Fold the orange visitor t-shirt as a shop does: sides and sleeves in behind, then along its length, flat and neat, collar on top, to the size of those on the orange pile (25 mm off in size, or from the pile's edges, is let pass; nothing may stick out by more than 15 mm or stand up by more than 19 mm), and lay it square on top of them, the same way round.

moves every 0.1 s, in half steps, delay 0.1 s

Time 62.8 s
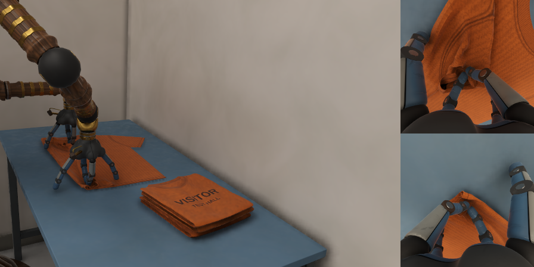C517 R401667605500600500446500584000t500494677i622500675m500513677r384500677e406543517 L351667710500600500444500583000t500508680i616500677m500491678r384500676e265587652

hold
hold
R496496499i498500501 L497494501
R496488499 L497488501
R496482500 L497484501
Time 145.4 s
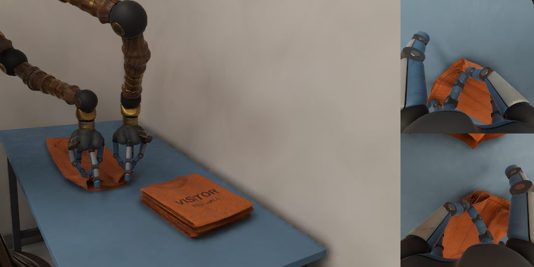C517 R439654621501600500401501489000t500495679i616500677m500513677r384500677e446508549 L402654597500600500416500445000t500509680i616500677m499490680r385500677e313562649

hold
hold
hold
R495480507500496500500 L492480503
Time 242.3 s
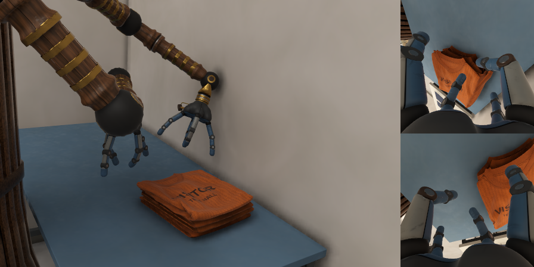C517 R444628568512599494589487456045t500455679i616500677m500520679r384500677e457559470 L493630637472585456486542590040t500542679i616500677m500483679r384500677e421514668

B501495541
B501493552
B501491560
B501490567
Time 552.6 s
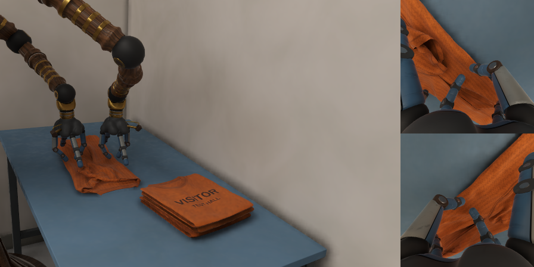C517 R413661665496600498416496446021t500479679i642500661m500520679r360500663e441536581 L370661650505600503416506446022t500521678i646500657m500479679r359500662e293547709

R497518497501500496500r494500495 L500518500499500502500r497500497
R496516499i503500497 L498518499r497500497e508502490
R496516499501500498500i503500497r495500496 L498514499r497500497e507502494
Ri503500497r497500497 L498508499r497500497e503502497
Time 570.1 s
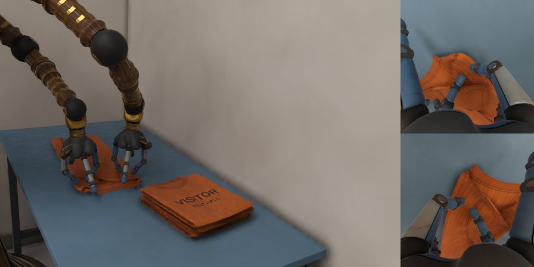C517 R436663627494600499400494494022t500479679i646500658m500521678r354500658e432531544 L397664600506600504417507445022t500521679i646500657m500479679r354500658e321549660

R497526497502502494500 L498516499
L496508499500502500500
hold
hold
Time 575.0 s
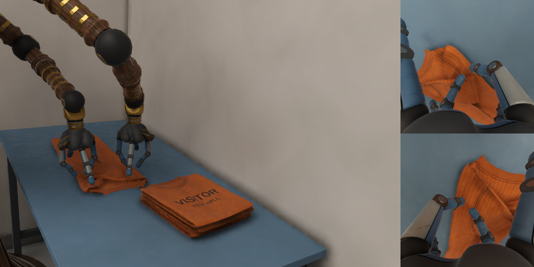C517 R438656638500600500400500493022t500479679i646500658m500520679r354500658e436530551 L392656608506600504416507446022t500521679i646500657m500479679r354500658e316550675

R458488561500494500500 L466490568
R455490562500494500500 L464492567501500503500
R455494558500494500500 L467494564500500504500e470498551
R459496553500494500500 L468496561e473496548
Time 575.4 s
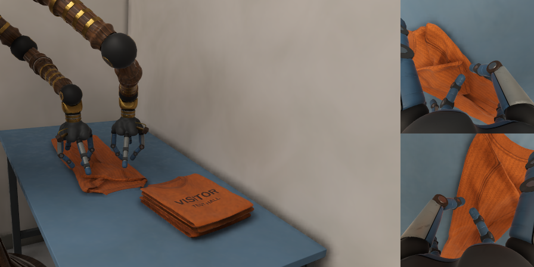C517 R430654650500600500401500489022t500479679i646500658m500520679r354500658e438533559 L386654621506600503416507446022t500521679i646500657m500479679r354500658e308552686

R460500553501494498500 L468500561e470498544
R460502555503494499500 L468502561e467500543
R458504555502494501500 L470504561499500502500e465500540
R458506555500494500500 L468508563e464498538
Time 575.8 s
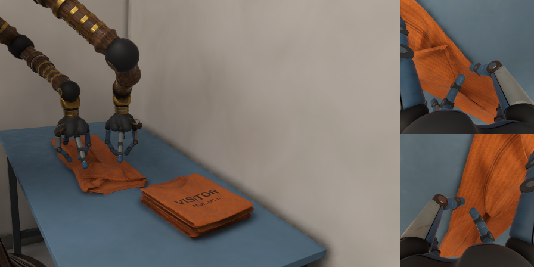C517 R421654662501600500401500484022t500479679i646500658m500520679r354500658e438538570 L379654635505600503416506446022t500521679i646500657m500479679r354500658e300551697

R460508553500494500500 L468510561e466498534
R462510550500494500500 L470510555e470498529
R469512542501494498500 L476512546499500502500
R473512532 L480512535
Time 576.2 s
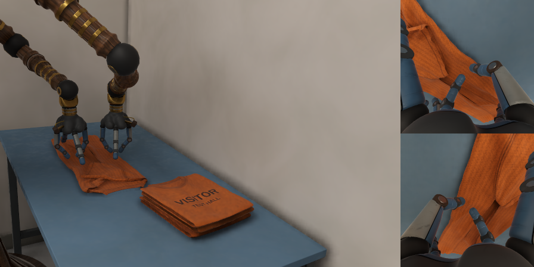C517 R412657676500600499402500479022t500479679i646500658m500520679r354500658e436543585 L372656650504600502416505446022t500521679i646500657m500479679r354500658e289551707

R483514521e488520521 L484514524501498503500
R489514513 L491516514501498503500
R490518509 L492520510499500502500
R493522506 L493522508
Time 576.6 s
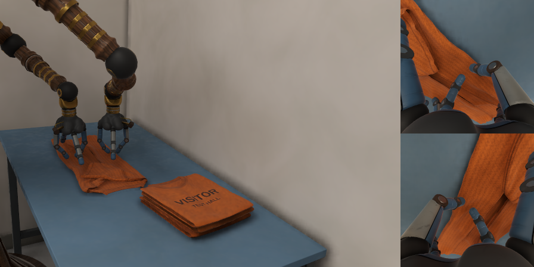C517 R409661680500600500402500478022t500479679i646500658m500520679r354500658e433547590 L369660655502600502416503446022t500521679i646500657m500479679r354500658e287553708

R494524504 L495524507499500502500
R495526502 L496526505e508502490
R495516502 L496518500
R498504499
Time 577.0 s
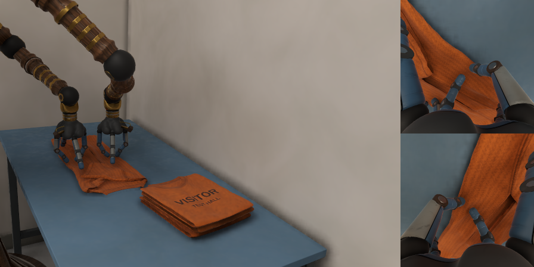C517 R408667681500600500402500478021t500480679i646500658m500520679r354500658e431549592 L369666657501600502416502446022t500521679i646500657m500479679r354500658e287554707

hold
hold
Rm500501501
R498500499
R498502499t500499500
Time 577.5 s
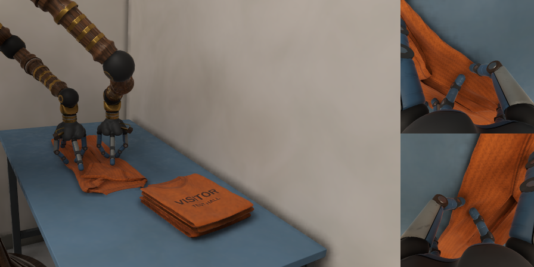C517 R408667681501600500402500478021t500480679i646500658m500520679r354500658e431549591 L369666656501600502416502446022t500521679i646500657m500479679r354500658e287554707

R498504499
hold
hold
Rt500499501m500502501
R498504499
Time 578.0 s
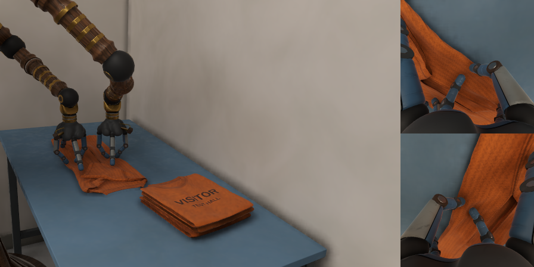C517 R408667681500600500402500478021t500480679i646500658m500520678r354500658e431549591 L369666656501600502416502446022t500521679i646500657m500479679r354500658e287554707

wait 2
Rm500503501 L498502499499500502500
L499504497
L497502497497500501500
R498502499t500498501 L494500498497500501500
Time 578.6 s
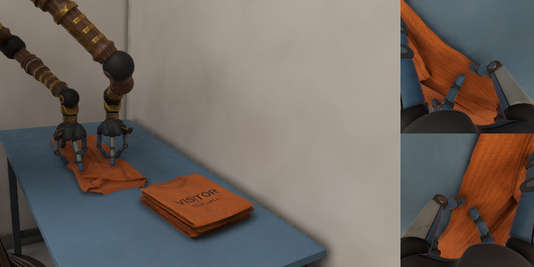C517 R408667681500600500402500478021t500480679i646500658m500520678r354500658e431550592 L369667656500600501416501446022t500520679i646500657m500479679r354500658e288554706

Rm500503502 L494500498
L493502497499500502500
L491500495
Rm499503502 L489500494m500499500
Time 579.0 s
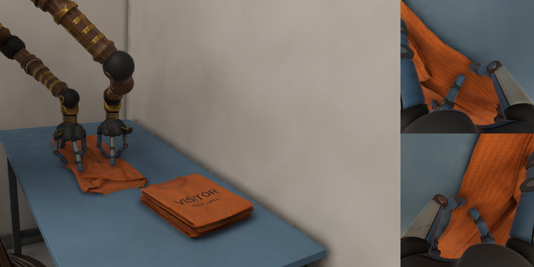C517 R408667682500600500402500478021t500480679i646500658m500520678r354500658e431550592 L368667656499600500416499446021t500520679i646500657m500480679r354500658e287554706

L488502493t500501501
L488500493
R498504499 L486500492497500501500
L484500492m500501500
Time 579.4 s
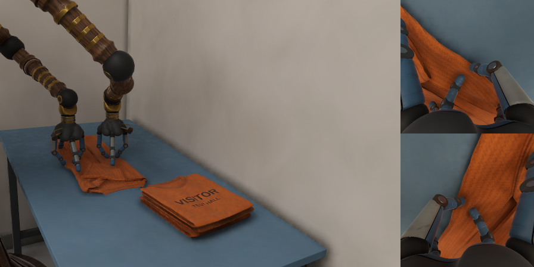C517 R408667682500600500402500478021t500480679i646500658m500520679r354500658e431550592 L366667654499600500416499446024t500521679i646500657m500478679r354500658e286555706

Rt500497501 L484500492
R498502499 L483502489t500499499
L481502488m500503499
Rm499504502 L481500488
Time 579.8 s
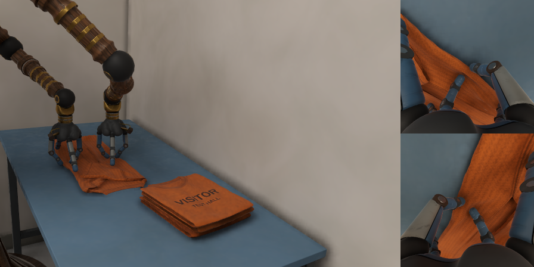C517 R408667682500600500402500478022t500479679i646500658m500520679r354500658e431550592 L363667652499600499416499446024t500521679i646500657m500477679r354500658e283556707

L486500492
Rt500498501 Lm500503499
Lm500503499
hold
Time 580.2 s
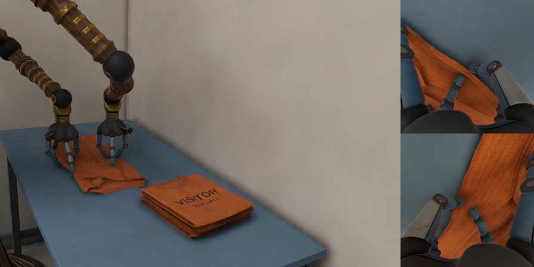C517 R408667682500600500402500478022t500479679i646500658m500520679r354500658e431550592 L361667651499600499416498446021t500520679i646500657m500479679r354500658e283556707

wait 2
Rt500499501
hold
Rt500497501m499506502 Lt500502501m499500500
R498494499t500491501m499512502 L498490499t500507500m500494500e507492505
R497480501500502500500t500490501m499513502 L497478501m500492500e505488510
R497470503500504500500t500491501m499511502 L497470503503498499500m500493500e499490513
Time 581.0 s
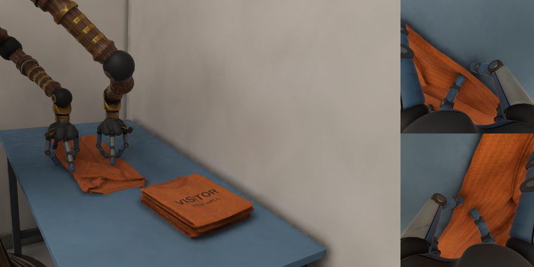C517 R408666682500600500402500478033t500474679i646500658m500527680r354500658e431549591 L361665651499600499416498446028t500525679i646500657m500477679r354500658e283555707

R497466503500506500500t500499500m500501500 L497468503m500497500e497490514
R494470504500508500500t500503499m501496498 L497472503501496498500e496492511
R495474507500510500500m501494498 L496476505501494498500
R492476516500512500500 L492478510500494500500
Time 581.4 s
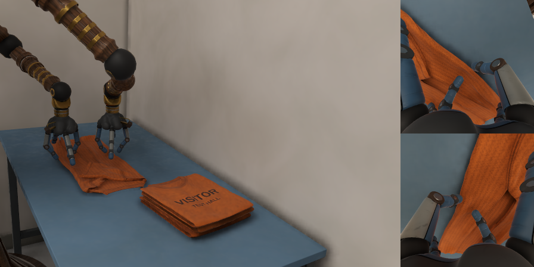C517 R408659683500600500401500484039t500471679i646500658m500530680r354500658e433548590 L361659652500600500417500444035t500527678i646500657m500472679r354500658e282554710

R489478524500516500500 L490478515500492500500
R483480534500520500500 L485480522500490500500
R482478542500522500500 L481480527500488500500
R476478551500526500500 L478480535500486500500
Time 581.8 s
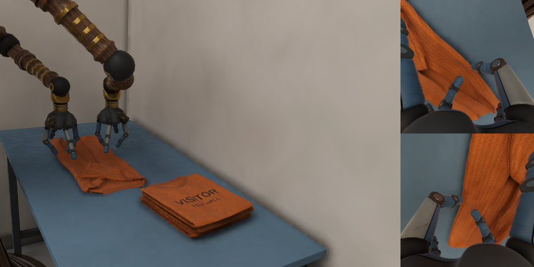C517 R405655689500600500400500497035t500472679i646500658m500527679r354500658e431549593 L358654656500600500422500438035t500527678i646500657m500472679r354500658e278553713

R474480557500528500500 L476480540502484501500e473490526
R473482560501530498500 L474482541501484503500
R471484564501532498500 L473484543499484502500
R469484565501532498500 L472484545500482500500
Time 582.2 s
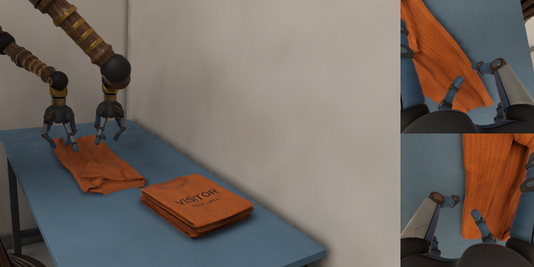C517 R400651702500600500402500520035t500472679i646500658m500527679r354500658e426554603 L353650665500600500430500429035t500527678i646500657m500472679r354500658e270551719

R468486563501532498500 L470486546500482500500
R467488558503530499500 L470488544500482500500e461492517
R469490554503530499500 L472492545502482501500e466490517
R470492551502528501500 L475494542502482501500
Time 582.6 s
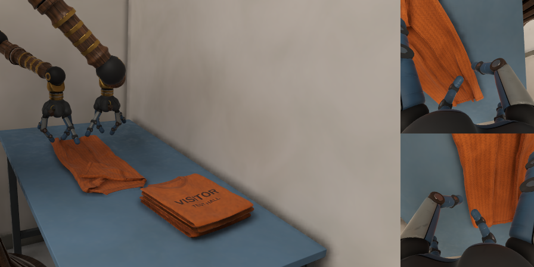C517 R393648716500600499410500544035t500472679i646500658m500527679r354500658e419557616 L347647676500600500441500420035t500527678i646500657m500472679r354500658e260550723

R472494545502526501500 L476494540499484502500
R472494541503528499500 L475494542499484502500
R470496540503528499500 L475496544502482501500
R467496541501528498500 L475498544502482501500
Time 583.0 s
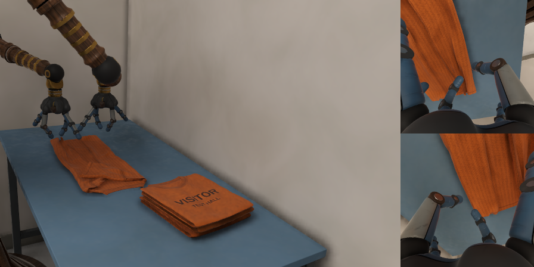C517 R387647727500600500422500563035t500472679i646500658m500527679r354500658e413559626 L342647686499600500452500412035t500527678i646500657m500472679r354500658e251549726

R468494544501528498500 L474498546500482500500e466492511
R468496544503528499500 L476496546500482500500e466490511
R469496542503528499500 L476496546500482500500e466494506
R471496538502528501500 L476498546500482500500e466496504
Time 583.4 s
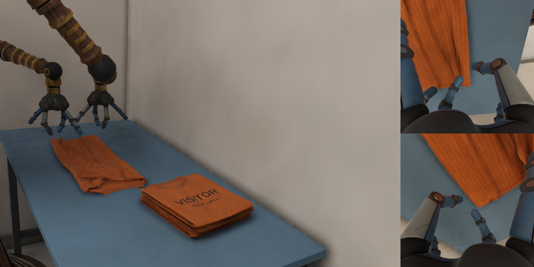C517 R381647737500600500438500578035t500472679i646500658m500527679r354500658e406559636 L337646696500600500465500406035t500527678i646500657m500472679r354500658e243548728

R474496535502526501500 L477498545500480500500e468496505
R475496531503524499500 L479496543502480501500
R476496529501524498500 L480496542502482501500
R480496524500522500500 L481498538500482500500
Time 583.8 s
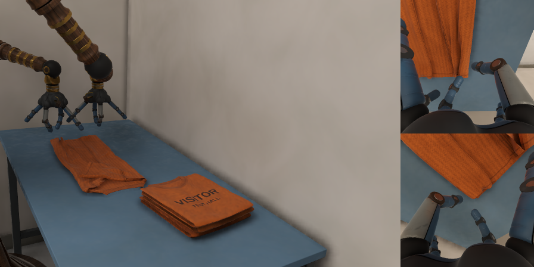C517 R375646745500600500455500590035t500472679i646500658m500527679r354500658e401558644 L332646707500600500479500402035t500527678i646500657m500472679r354500658e235548728

R482498519502518501500 L485498533500482500500
R488498510502514501500 L489498528502482501500
R492498503502512501500 L491500524502484501500
R496498499502510501500 L492500521500484500500
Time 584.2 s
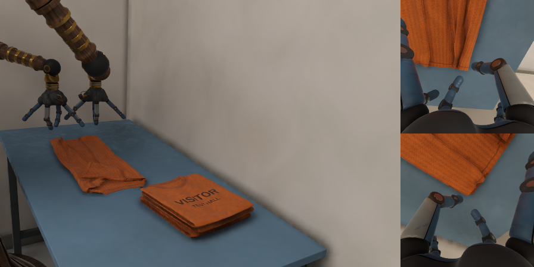C517 R371646749500600500468500595035t500472679i646500658m500527679r354500658e397557649 L329646714499600500493500400035t500527678i646500657m500472679r354500658e230548728

R495502496500508500500 L494502517500484500500e494502498
R495504496501506498500 L494504515502484501500e497502497
R495504496501506498500 L496506516502484501500e498506493
R494506493500506500500 L498506512500484500500e498508493
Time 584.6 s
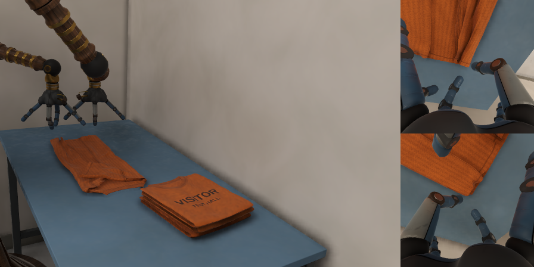C517 R371647749500600500474500597035t500472679i646500658m500527679r354500658e396558649 L327646719499600500506500400035t500527678i646500657m500472679r354500658e228549727

R492508493500504500500 L498508510500484500500e498508493
R492510493500504500500 L499510508501484498500
R492510493 L502510507501486498500
R494506493 L500506504502490501500
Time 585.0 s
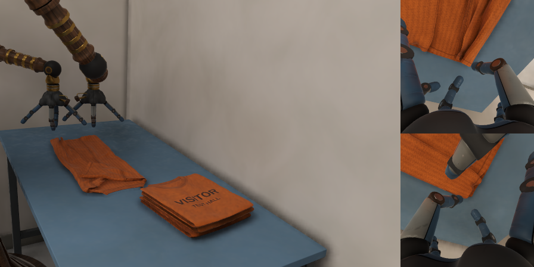C517 R369649748500600500478500598035t500472679i646500658m500527679r354500658e394559648 L327649721500600500519500402035t500527678i646500657m500472679r354500658e227551724

hold
hold
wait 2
R501498496
hold
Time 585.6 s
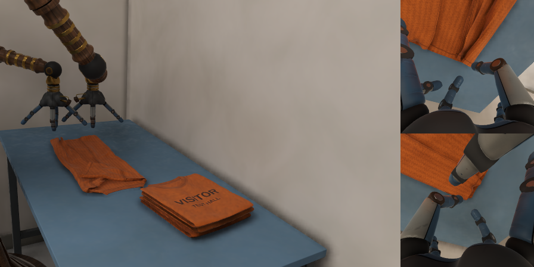C517 R369650748500600500478500597035t500472679i646500658m500527679r354500658e394560648 L327649722499600500522500402035t500527678i646500657m500472679r354500658e227552724

R501498496
hold
hold
R499508497498500499500 L509506493
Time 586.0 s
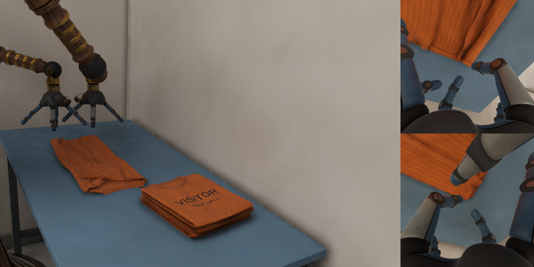C517 R369650747500600500478500597035t500472679i646500658m500527679r354500658e394560648 L327649722499600500521501402035t500527678i646500657m500472679r354500658e227552724

R497516497496500499500 L516512485498502499500
R499520497496500499500 L519514484498504499500
R499518497496500499500e493488523 L518514486501504498500
R497518497 L516514485
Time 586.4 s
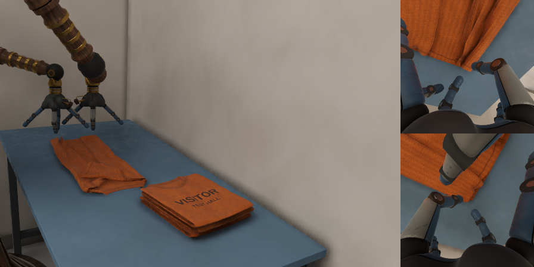C517 R369654747501600497478503597035t500472679i646500658m500527679r354500658e392559650 L331652720500600499520500402035t500527678i646500657m500472679r354500658e230553723

R499518497498502499500 L513514483
R499518497 L512514485
R501520498500500500500 L511514487e520502499
R501520498 L511514487
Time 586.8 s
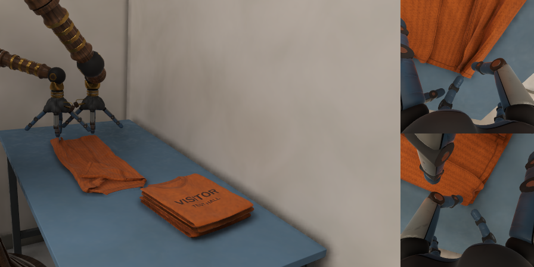C517 R368658747501600495478505598035t500472679i646500658m500527679r354500658e391558652 L334656717500600500519500402035t500527678i646500657m500472679r354500658e234556721

R499518497 L511516489
R499518497 L509516488
R499518497 L509516488
R500520496 L506516489
